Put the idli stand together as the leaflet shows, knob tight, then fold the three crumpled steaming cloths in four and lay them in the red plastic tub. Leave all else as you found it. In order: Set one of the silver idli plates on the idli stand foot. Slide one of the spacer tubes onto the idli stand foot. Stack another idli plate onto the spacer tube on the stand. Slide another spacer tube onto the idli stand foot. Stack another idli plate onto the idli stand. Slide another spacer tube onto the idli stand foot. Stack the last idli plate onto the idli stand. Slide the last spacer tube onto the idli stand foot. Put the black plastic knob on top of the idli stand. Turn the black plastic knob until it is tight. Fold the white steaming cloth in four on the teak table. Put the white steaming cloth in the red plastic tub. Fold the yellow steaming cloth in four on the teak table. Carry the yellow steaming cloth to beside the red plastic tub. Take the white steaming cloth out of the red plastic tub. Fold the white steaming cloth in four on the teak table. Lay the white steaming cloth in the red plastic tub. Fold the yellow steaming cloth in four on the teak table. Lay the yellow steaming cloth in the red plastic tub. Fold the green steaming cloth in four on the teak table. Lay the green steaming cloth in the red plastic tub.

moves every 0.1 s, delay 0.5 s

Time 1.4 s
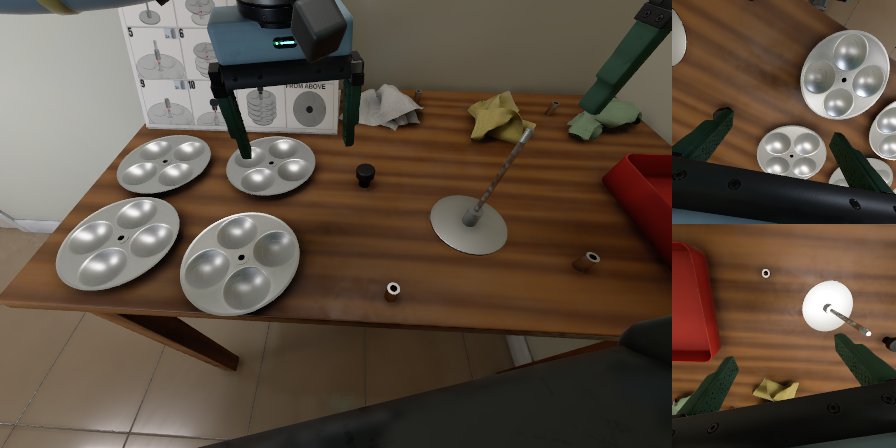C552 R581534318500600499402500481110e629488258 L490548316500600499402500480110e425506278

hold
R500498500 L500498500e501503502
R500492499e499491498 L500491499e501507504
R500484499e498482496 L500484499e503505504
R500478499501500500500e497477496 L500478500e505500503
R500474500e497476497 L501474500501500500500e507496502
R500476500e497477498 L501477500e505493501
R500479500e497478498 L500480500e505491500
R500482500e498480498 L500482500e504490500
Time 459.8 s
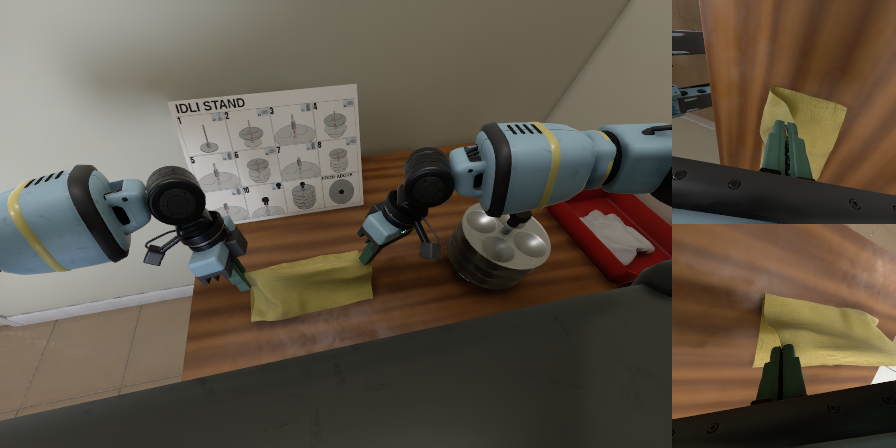C552 R516619318465593486426464444002e607545308 L458620304526593474487530594002e385554270

R498517510498507499500 L498515509495500499500
R498515508499505499500 L498513507496501500500
R499512506499504499500 L498511505497501500500
R500509505499504499500 L499508503498500500500
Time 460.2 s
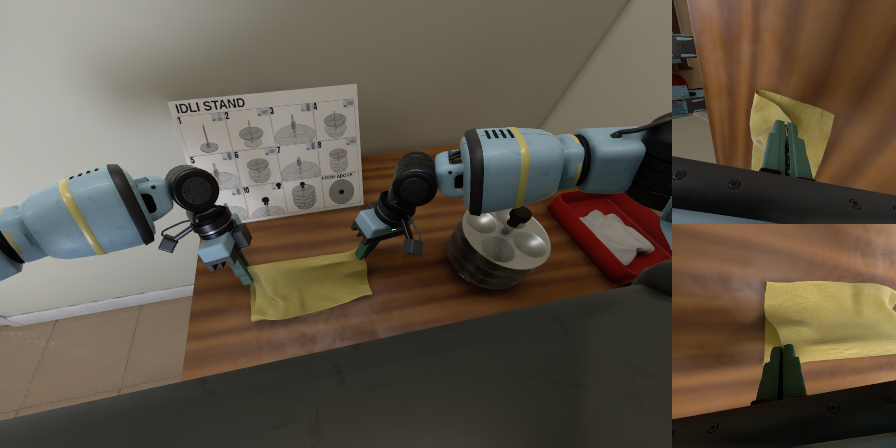C552 R514626324467593487418464455002e603548311 L457627309527589463489541590002e391558275

R500505502 L500504502
L500501500499500500500
hold
hold
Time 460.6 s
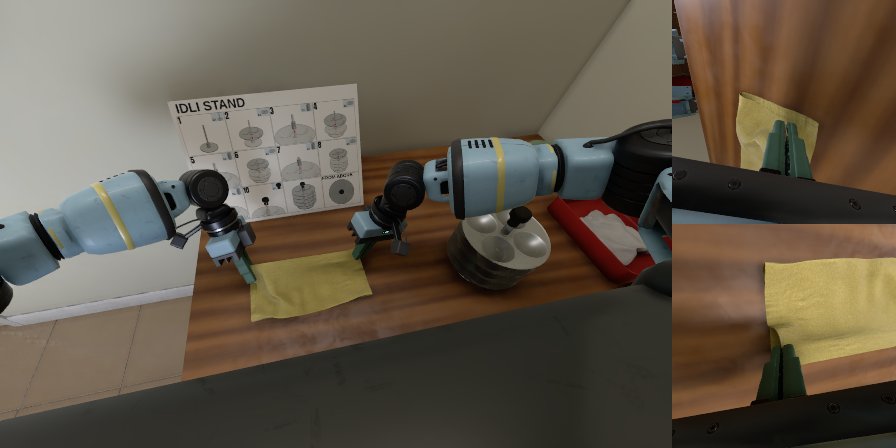C552 R513633327467593487414465463002e599551312 L456633312527586456491547588002e397562277

R502500501500500500520 L499500502500500500520
R503500501 L499500504
R503500501
hold
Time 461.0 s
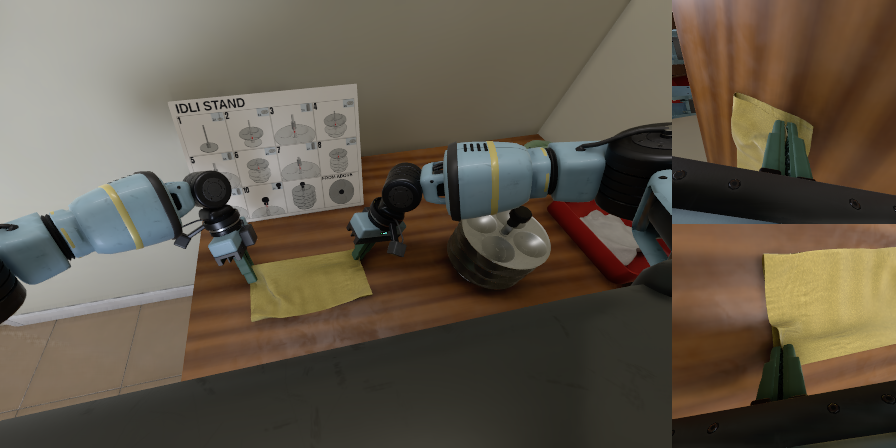C552 R513634328467594487413465465002e599552312 L456634312528585455490549587002e398563278

hold
hold
hold
hold
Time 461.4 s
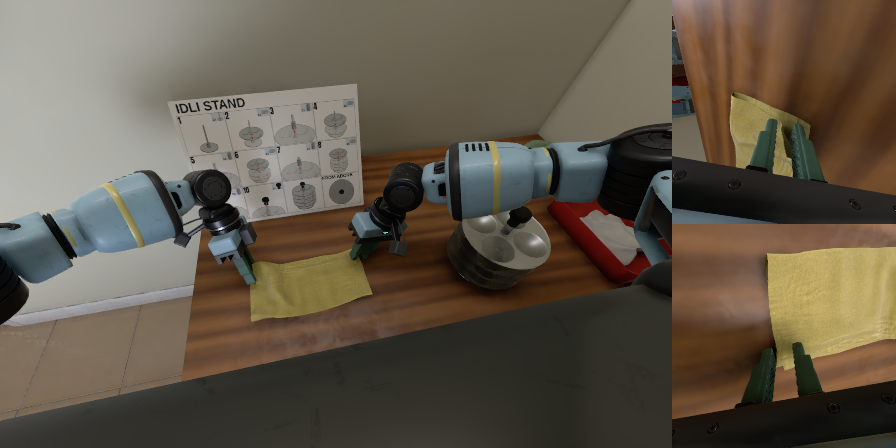C552 R514634328467594487413465465022e600552311 L456634313528585455490549587022e398563278

R502492501 L498493504
R504485502500500500504 L496486508500500500504
R505481502 L495481510
R505482501500500499505 L494479508501500500500e496486502
R504486500500502497500 L494478505505498501500
R503490499501504495506e497487503 L493480501509495502500
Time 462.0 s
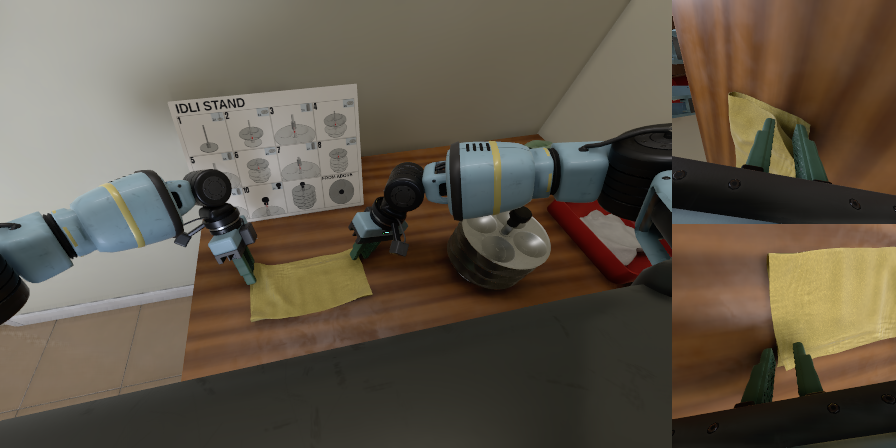C552 R515633328467594487413465465022e600551311 L455633314528585455490549587022e398562278

R502493497502504493500 L490480498512494502500
R502494495502504492500 L487480497513493502503
R502495494502504493500 L483481495513493501500
R502496493502504493500 L480481493513494501500
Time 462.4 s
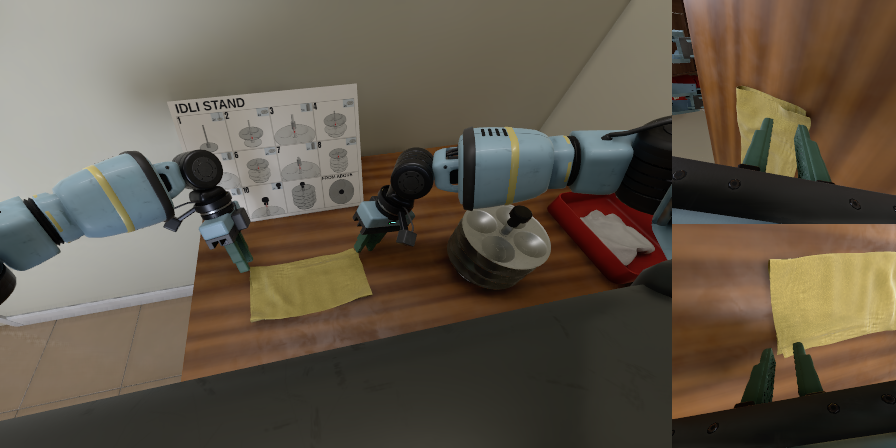C552 R517625329469594488412467466027e603547310 L453624317528587459489546588026e396557278

R501497490501504493500 L477482491512494502500
R500497489502504493503 L474483489512494502500
R499498488502504493500 L474486489511494502500e475488466
R499499488502504494500 L476488489510495502500e480488469
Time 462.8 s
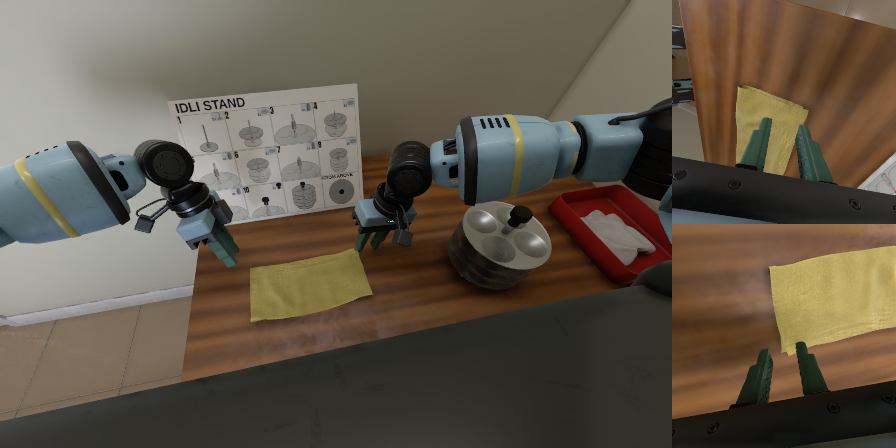C552 R518622327479597493407477471028e600542312 L447615316528594479478527594029e383550269

R499500491501503496500 L481492491507496501500e485494474
R498500493500502497500 L486495493505497501500
L492498497
L497499500501500500500
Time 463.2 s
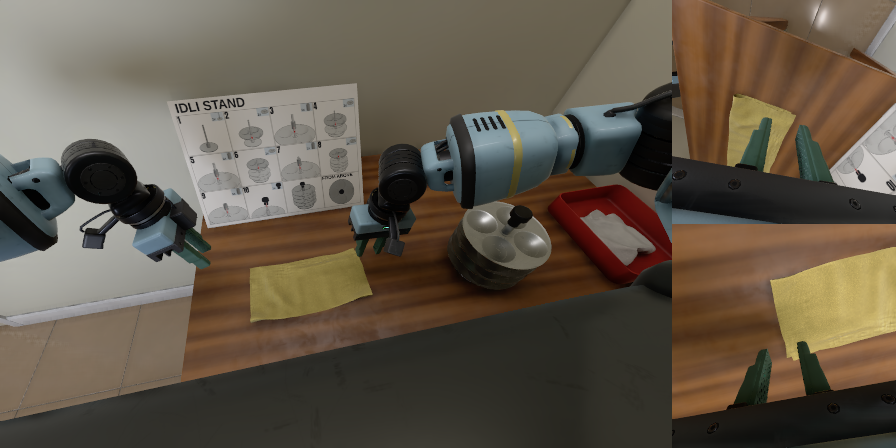C552 R518621322489599497403488477031e597539314 L436608311526597500469509595029e371545254

hold
hold
R499505499
R498511499501499499497
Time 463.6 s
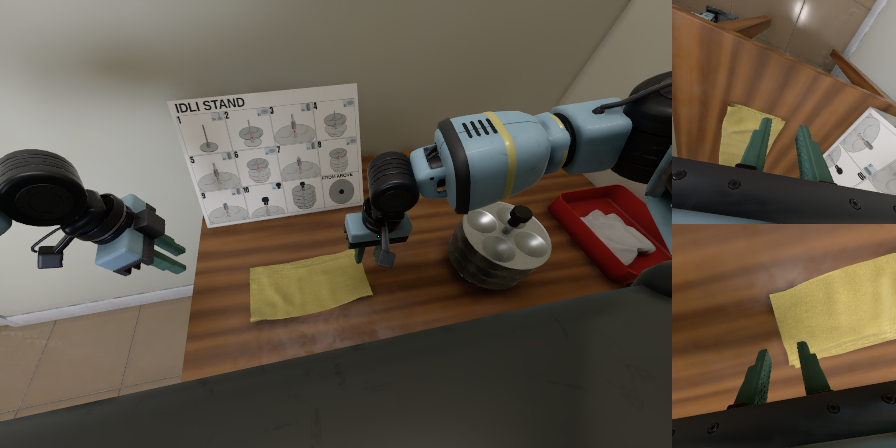C552 R518621319493600498402493480031e594539315 L430605308524597509465500594029e366543246

R498517500 L500500500
R497520501500499499500
R497521501500499499500e490509503
R497520501501499499500e489507503
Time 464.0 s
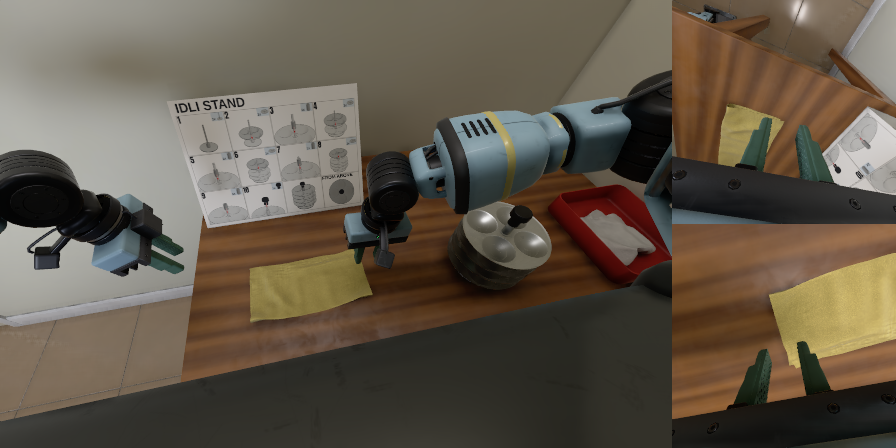C552 R517622319493600498402493480031e594539315 L430605308524597509465500594029e366543245

R497516500
R498510500
R499505500
R500502500500499500500
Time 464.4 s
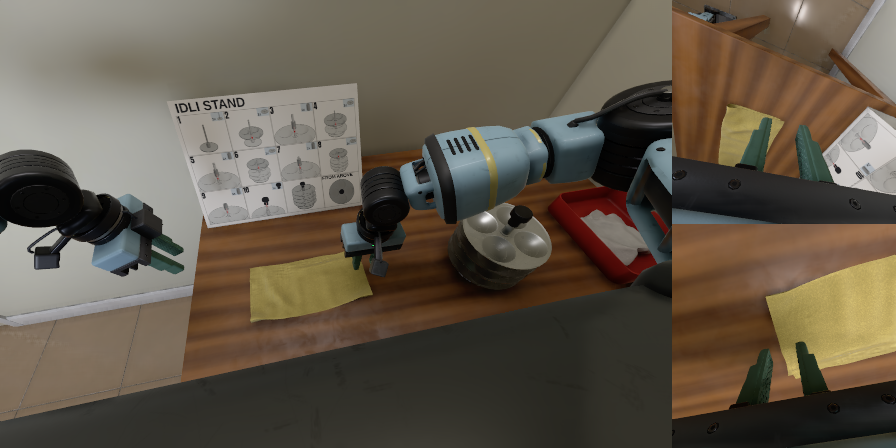C552 R516630319495600499403495478028e590543316 L430605308524597509465500594029e366543245

R500500500
hold
R500500500
R500502500
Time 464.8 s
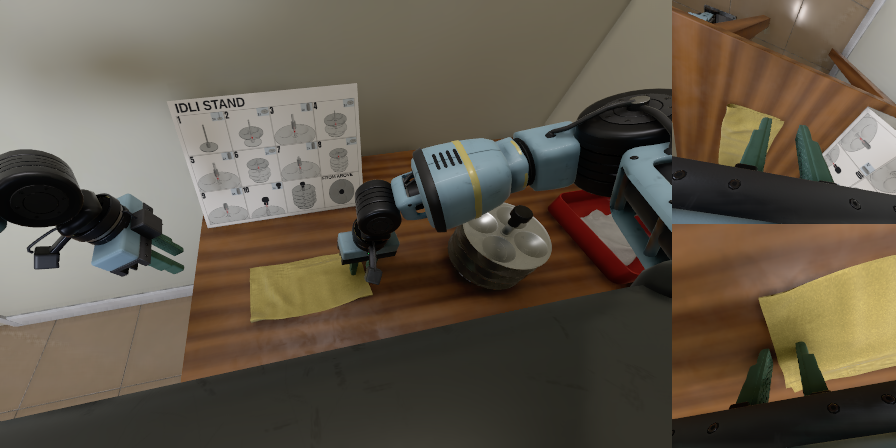C552 R515635319496600499403496478028e587546316 L430605308524597509465500594029e366543245

R500503500
R500504500
R500504500
R500504500
R500503500
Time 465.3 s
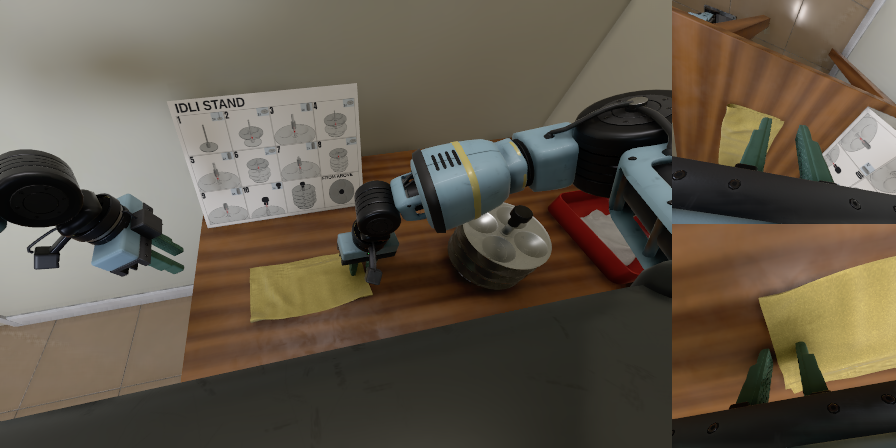C552 R515635319496600499403496477028e587546316 L430605308524597509465500594029e366543245

R500503500
R499503500500500500494
R499504500
R498504499500500501491
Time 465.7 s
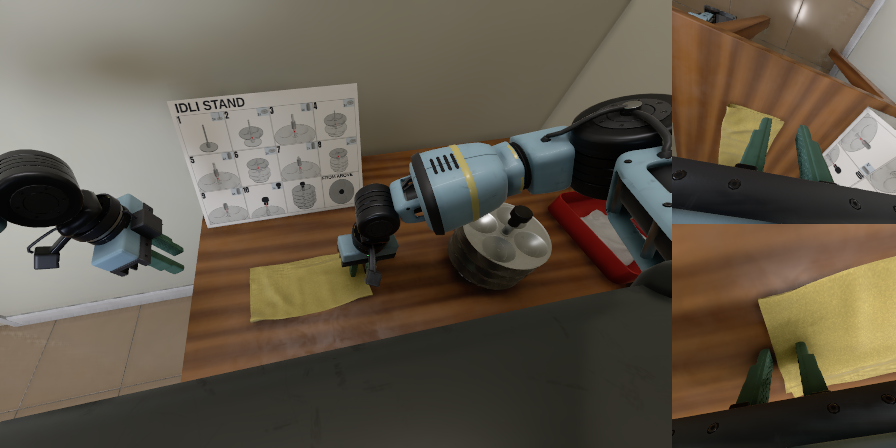C552 R515637319496600499403496477028e587547316 L430605308524597509465500594029e366543245

R498503499 L500500500
R498503499500500500490
R498504499500500500491
R498504499500500500495
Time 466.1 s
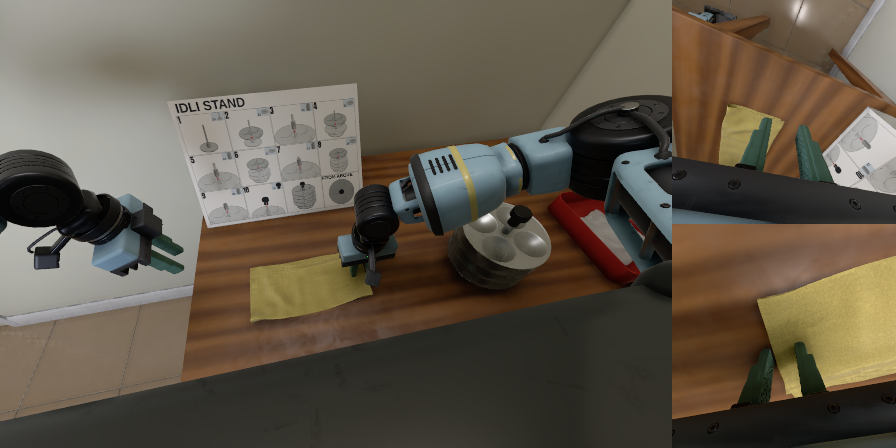C552 R515637320496600499403496477022e587547317 L430605308524597509465500594029e366543246

R497504499500500500495
R497503499500500500495
hold
R499504499
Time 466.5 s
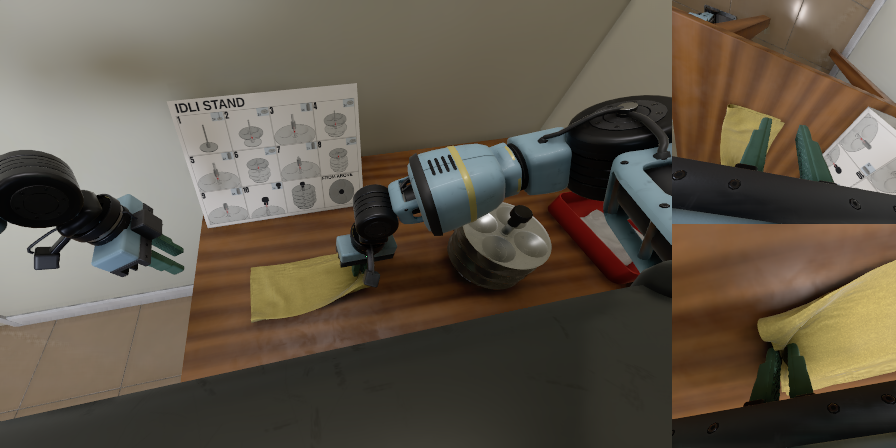C552 R514637319495600500403496477010e586547317 L430605308524597509465500594029e366543245

hold
R500504499499500500490
hold
hold
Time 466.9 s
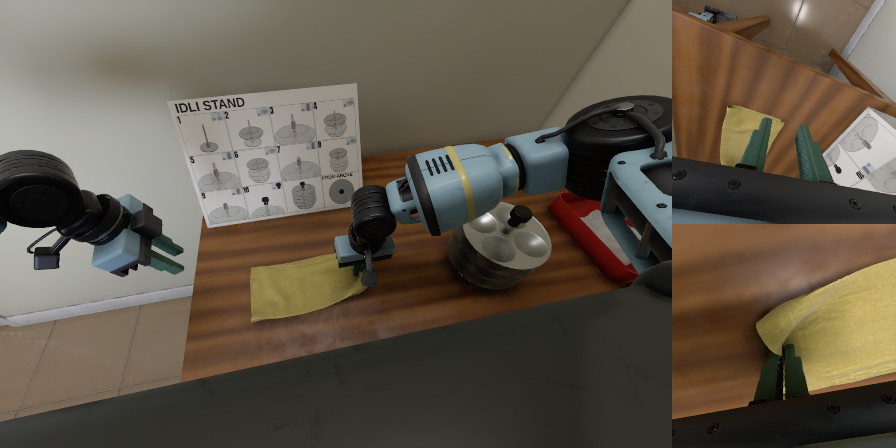C552 R514637319495600500403496477005e586548317 L430605308524597509465500594029e366543245

hold
hold
R499496500
R498492499500501499500
R496486499
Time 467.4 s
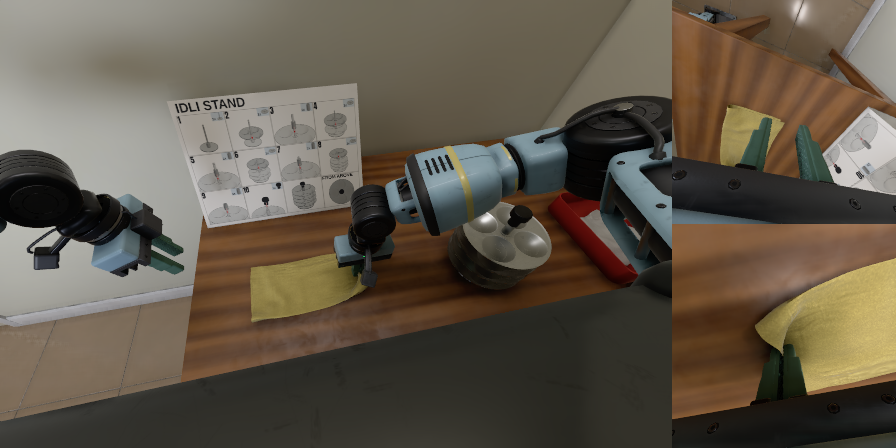C552 R513637319495600499403495477002e586548317 L430605308524597509465500594029e366543245

R494482498500501499500
R492480498500501498500
R491481498500500497500
R488482498501500497500
R487483497501500497500
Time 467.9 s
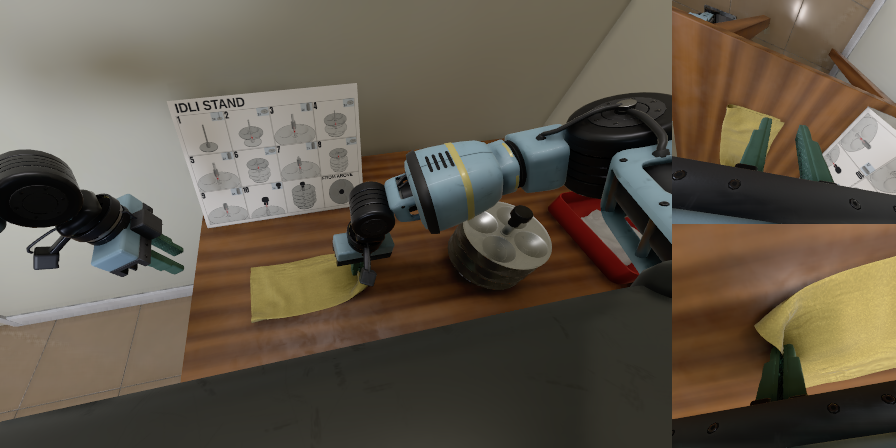C552 R512634319496600499403496478002e585546317 L430605308524597509465500594029e366543245

R489487498e486490502
R492493498500500499500
R496497499
hold
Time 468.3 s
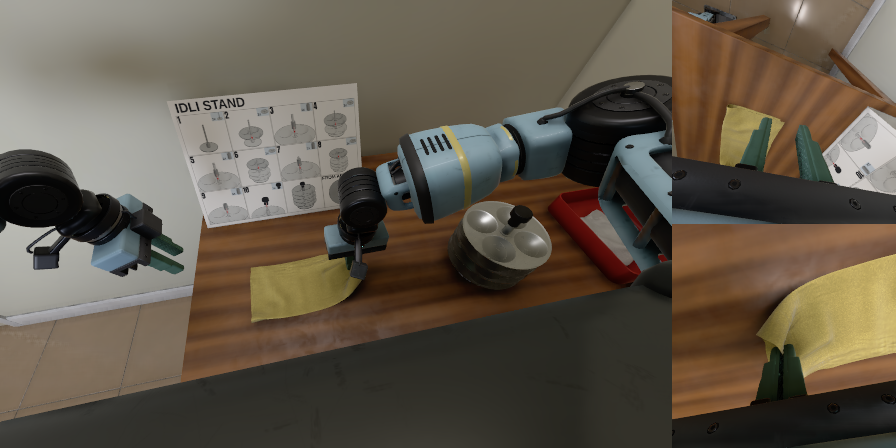C552 R508625318500600500402500478002e581542318 L430605308524597509465500594029e366543245

hold
hold
R502503501
R505507502499500501500
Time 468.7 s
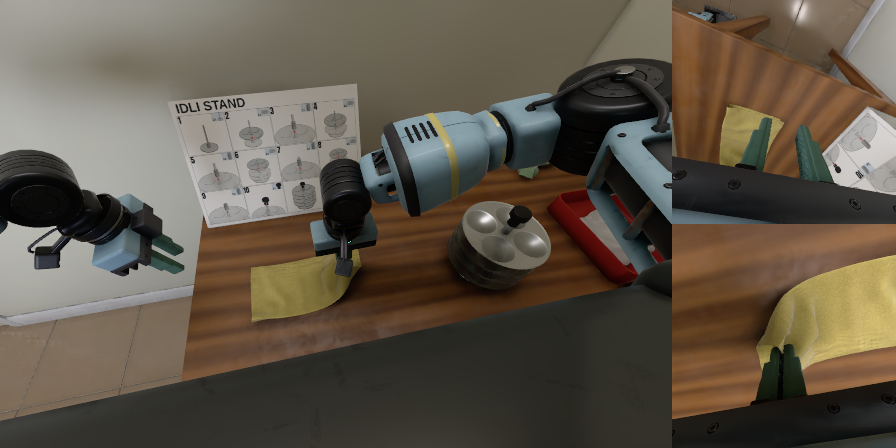C552 R505622317502600501402502478002e577539319 L430605308524597509465500594029e366543245

R509511502499500502500
R511513502500500502500
R511513502500500502500
R510513502499500502500
R510514502
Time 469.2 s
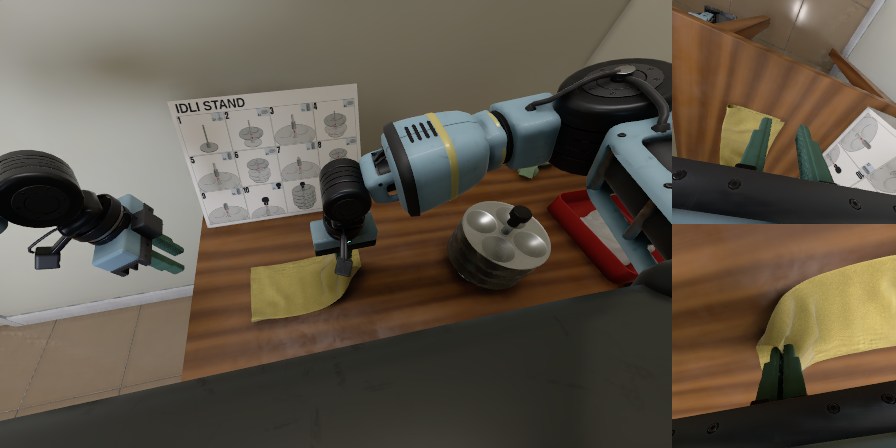C552 R505622317501600500402501478002e578540319 L430605308524597509465500594029e366543245

R510514502500500501500
R508510502
R506507501
hold
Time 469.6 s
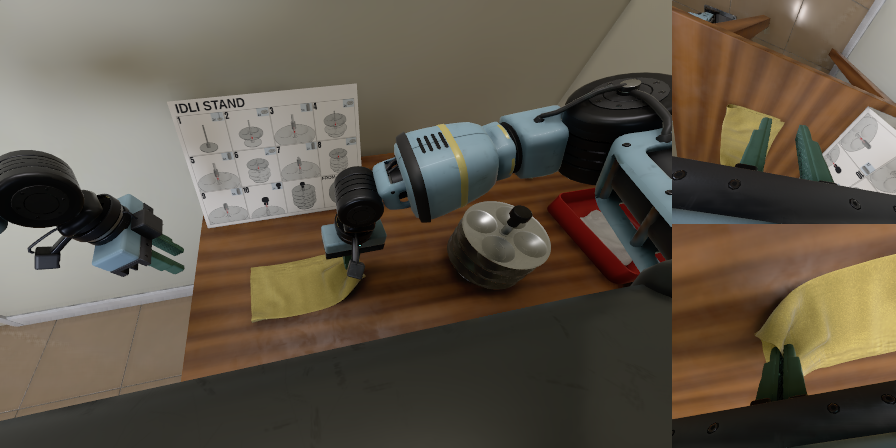C552 R510628318498600500402498478002e583543318 L430605308524597509465500594029e366543245

hold
R500500500
hold
R500500500500500500538
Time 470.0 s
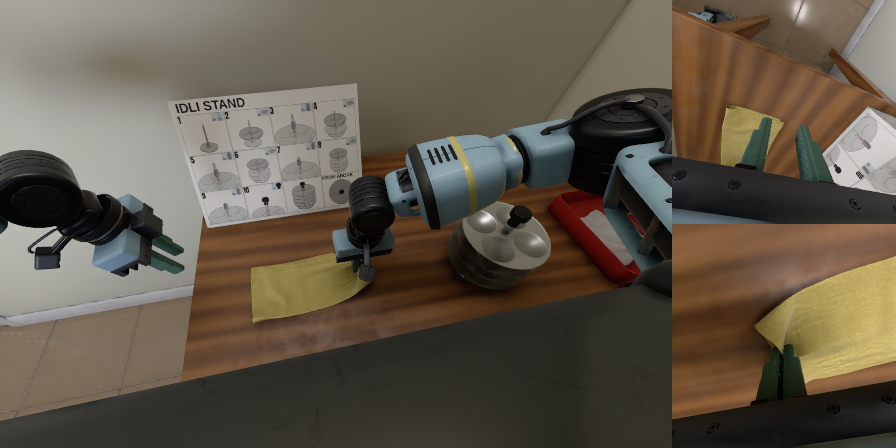C552 R514633319497600499403497478002e586546317 L430605308524597509465500594029e366543245

R501500501
R502499501
hold
hold
hold
